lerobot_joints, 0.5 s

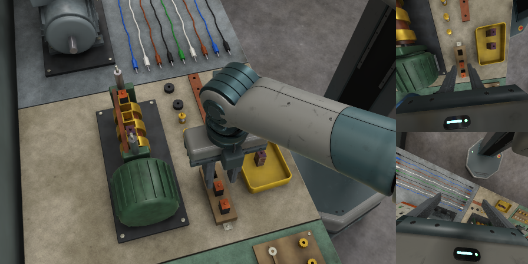R joints 125 64 -80 138 -48 104 -99, 322 -301 399, 0 0 -100, 0 100 0, 128. L joints 95 30 -110 102 -90 72 -35, 595 133 84, 0 0 -100, -96 28 0, 35. Torso joints 730. Camera 809 380 763, -29 -45 -85, -85 52 2
{"right_j1.pos": 125.3, "right_j2.pos": 64.4, "right_j3.pos": -80.3, "right_j4.pos": 138.0, "right_j5.pos": -47.8, "right_j6.pos": 104.4, "right_j7.pos": -99.4, "right_grip.pos": 100, "left_j1.pos": 94.9, "left_j2.pos": 29.8, "left_j3.pos": -109.7, "left_j4.pos": 101.9, "left_j5.pos": -89.5, "left_j6.pos": 72.3, "left_j7.pos": -34.8, "left_grip.pos": 27, "t1.pos": 729.8}

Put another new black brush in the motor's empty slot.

{"right_j1.pos": 125.3, "right_j2.pos": 64.4, "right_j3.pos": -80.3, "right_j4.pos": 137.9, "right_j5.pos": -47.8, "right_j6.pos": 104.4, "right_j7.pos": -99.4, "right_grip.pos": 100, "left_j1.pos": 92.9, "left_j2.pos": 28.9, "left_j3.pos": -111.7, "left_j4.pos": 100.6, "left_j5.pos": -91.4, "left_j6.pos": 69.6, "left_j7.pos": -34.7, "left_grip.pos": 25, "t1.pos": 729.4}
